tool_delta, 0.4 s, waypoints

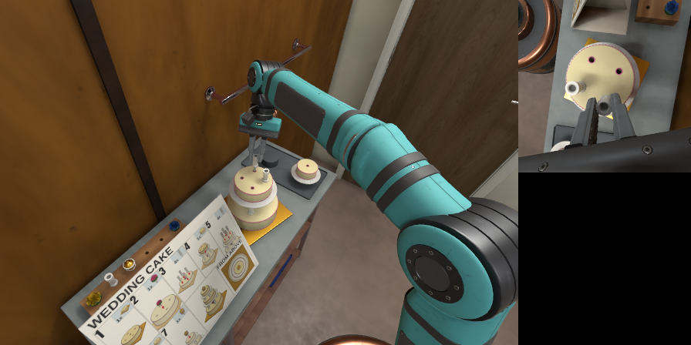R 20 537 576, -8 94 -33, -97 0 24, 18. Camera 763, 4 72 69, 100 -6 0

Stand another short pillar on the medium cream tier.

R492500522500500500495
